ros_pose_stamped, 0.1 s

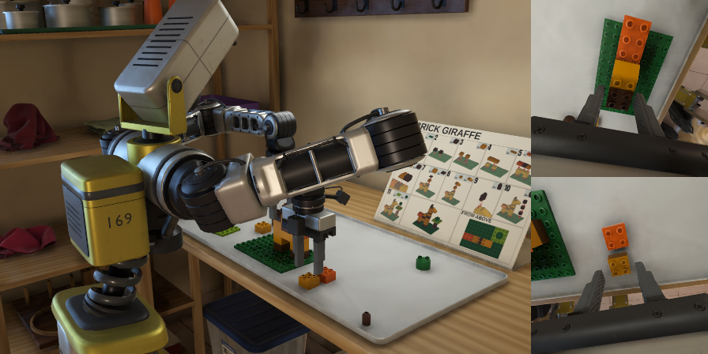R 303 -139 53, 0 0 -100, 14 -99 0, 45. L 361 42 106, 0 0 -100, -100 -6 0, 42. Base. Camera -346 -1005 549, 52 81 -27, 84 -54 -3
right_pose: {position: {x: 0.3032, y: -0.1389, z: 0.0530}, orientation: {x: 0.998, y: 0.068, z: 0.000, w: 0.002}}
right_gripper: {position: 0.0453}
left_pose: {position: {x: 0.3609, y: 0.0421, z: 0.1064}, orientation: {x: 0.727, y: -0.687, z: 0.000, w: 0.000}}
left_gripper: {position: 0.0423}
base: {forward: 0.0000, left: 0.0000, turn_left: 0.000}

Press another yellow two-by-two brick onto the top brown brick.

right_pose: {position: {x: 0.3033, y: -0.1387, z: 0.0532}, orientation: {x: 0.998, y: 0.068, z: 0.000, w: 0.002}}
left_pose: {position: {x: 0.3615, y: 0.0443, z: 0.1174}, orientation: {x: 0.726, y: -0.687, z: 0.001, w: 0.000}}
